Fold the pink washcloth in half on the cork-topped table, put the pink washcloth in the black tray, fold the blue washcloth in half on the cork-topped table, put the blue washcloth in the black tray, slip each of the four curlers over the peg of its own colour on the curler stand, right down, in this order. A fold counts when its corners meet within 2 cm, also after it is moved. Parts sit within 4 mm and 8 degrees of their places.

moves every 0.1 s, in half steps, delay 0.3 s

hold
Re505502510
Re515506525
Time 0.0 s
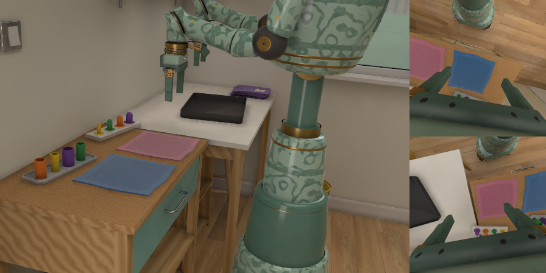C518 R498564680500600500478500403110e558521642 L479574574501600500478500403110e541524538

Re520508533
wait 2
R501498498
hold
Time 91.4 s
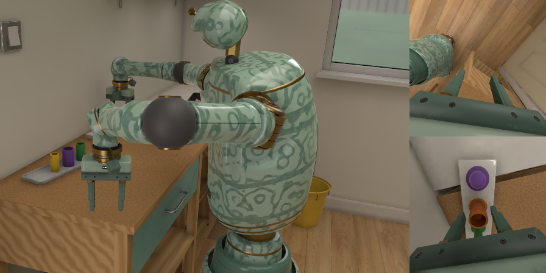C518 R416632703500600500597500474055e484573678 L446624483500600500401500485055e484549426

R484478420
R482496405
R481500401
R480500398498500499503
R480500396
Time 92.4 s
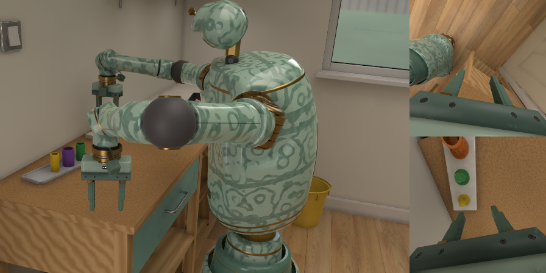C518 R409620665500600500596500474058e480573676 L446624483500600500401500485055e484549426

R481498401
R479500400500500500503
R479500400
R482502405
R484508412
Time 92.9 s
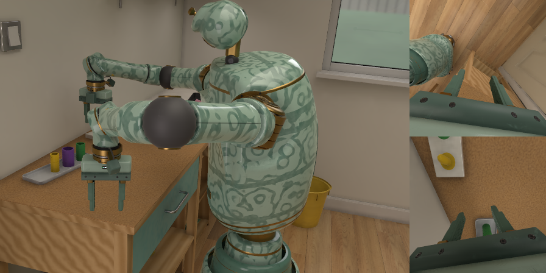C518 R404620640500600500596500474058e468578668 L446624483500600500401500485055e484549426

R486514427
R490516447
R494512469
hold
R501500498
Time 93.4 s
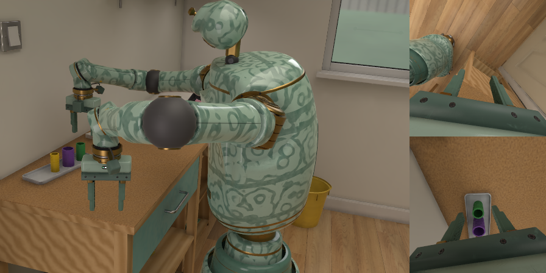C518 R399622612500600501596500474061e455581656 L446624483500600500401500485055e484549426

hold
hold
R498514506500500500493
R495530509500500500492
R496540507
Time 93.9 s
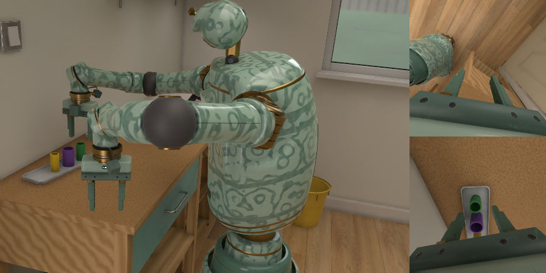C518 R398624608500600500596500474061e454582654 L446624483500600500401500485055e484549426

R499542502
R502538501
R500528500
R500516500
hold
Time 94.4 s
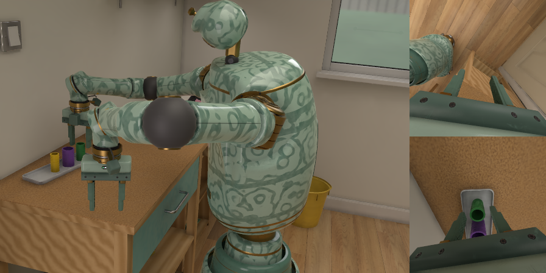C518 R398632610500600500596500474053e455586653 L446624483500600500401500485055e484549426

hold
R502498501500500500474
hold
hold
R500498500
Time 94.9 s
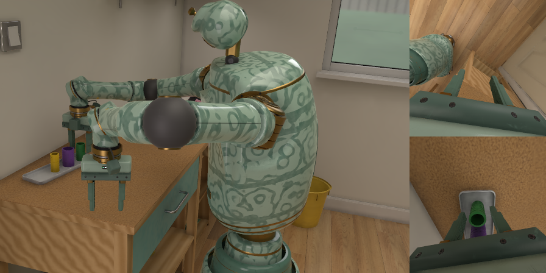C518 R398636610500600500596500474050e455588653 L446624483500600500401500485055e484549426

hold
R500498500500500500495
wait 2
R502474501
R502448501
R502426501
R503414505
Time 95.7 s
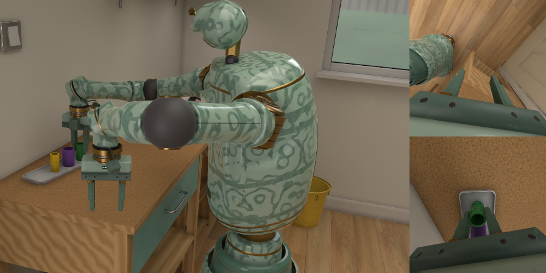C518 R398635610500600500596500474031e455588653 L446624483500600500401500485055e484549426

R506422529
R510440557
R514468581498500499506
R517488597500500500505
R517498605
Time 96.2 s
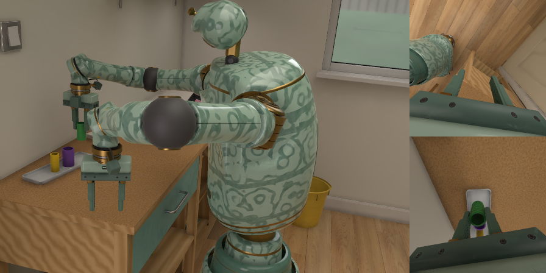C518 R398616614500600500596500474031e454578656 L446624483500600500401500485055e484549426

R517500605
R517500605
R517498605500500500500
R517500605
R517500605
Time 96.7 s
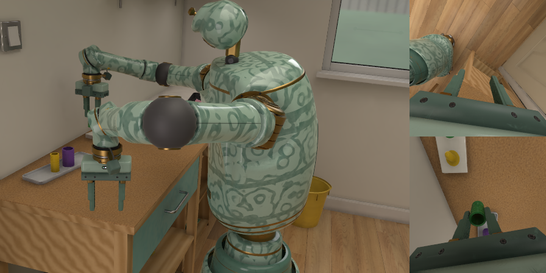C518 R402613641500600500597500474030e466574668 L446624483500600500401500485055e484549426

R517498605
R518498603
R516504596
R514510586
R511516564
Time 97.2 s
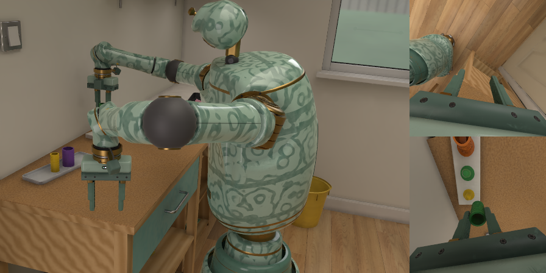C518 R406613670500600499597500474030e476572674 L446624483500600500401500485055e484549426

R507518542
R503512520
R501504504
hold
hold
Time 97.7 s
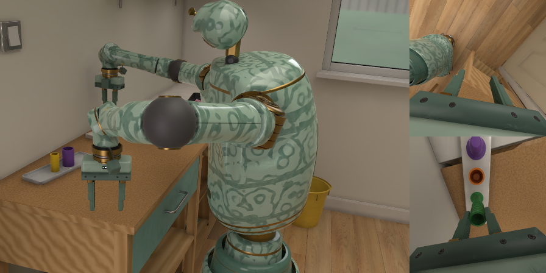C518 R408617688500600499596499474030e479572676 L446624483500600500401500485055e484549426

R500512500
R498528499
R498536499
R500536500
R502538499
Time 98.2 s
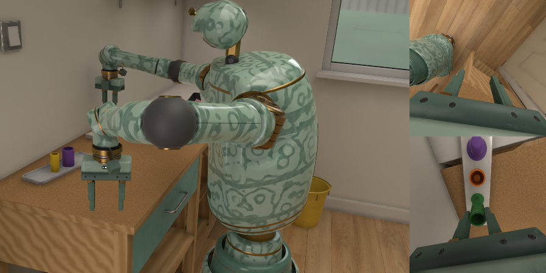C518 R408619688500600500596500474030e479572676 L446624483500600500401500485055e484549426

R502540499
R500534500
R500524500
R500512500
hold
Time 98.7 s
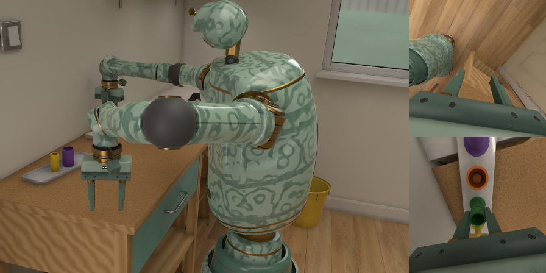C518 R408630688500600500597500474030e479575676 L446624483500600500401500485055e484549426

R502506501500500500500
hold
hold
R500506500500500500520
hold
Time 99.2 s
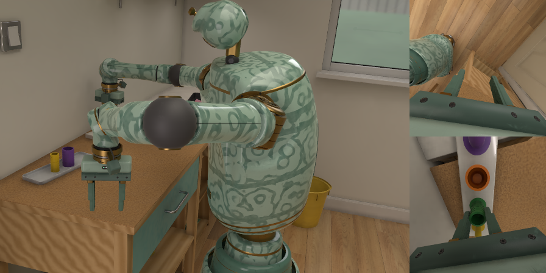C518 R408632688500600500596500474030e479576675 L446624483500600500401500485055e484549426

hold
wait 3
R502494501500500500500
R502474499
R501454496
R495442480
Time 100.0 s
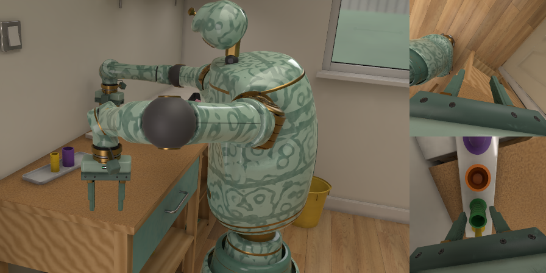C518 R408633688500600500596500474050e479576676 L446624484500600500401500485055e484549426

R491444460
R484466433
R479488408498500499503
R477498400
R477500400
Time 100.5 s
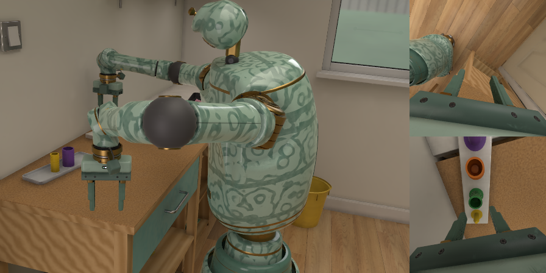C518 R407621683500600500596500474050e479573676 L446624483500600500401500485055e484549426

R477500400
R478500398
R477500400
R477498400500500500503
R477498400
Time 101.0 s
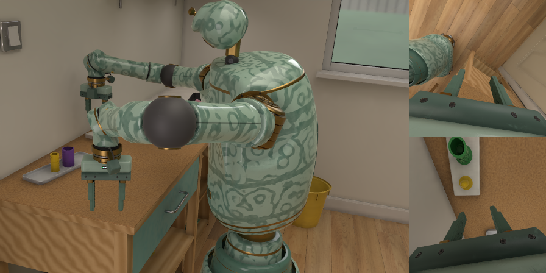C518 R400620654500600500596500474053e472576671 L446624483500600500401500485055e484549426

R475498399
R475500399
R477500400
R479498400
R477498400500500500503
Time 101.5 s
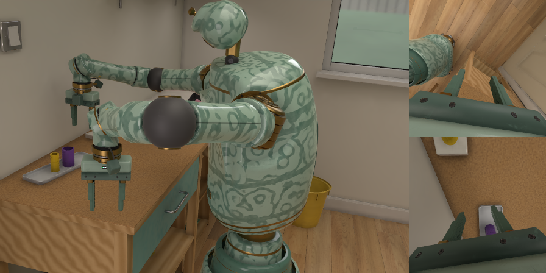C518 R394620626500600500596500474056e459578661 L446624483500600500401500485055e484549426

R475500399
R477500400
R480504406
R481510417
R485514437
